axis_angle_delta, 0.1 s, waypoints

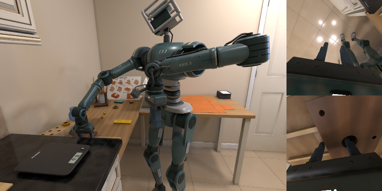R 532 -192 25, -14 -15 -98, 73 -68 0, 61. L 371 272 271, -1 0 -100, -35 -94 0, 37. Base. Camera 727 672 536, -58 -77 -28, -79 61 -3

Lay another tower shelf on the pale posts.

right position: -0.1 0.0 0.1; gripper: 2.1
left position: 0.0 0.0 0.0; rotation: -0.33 -0.14 0.93 0.5
base: 0.0 0.0 0.0
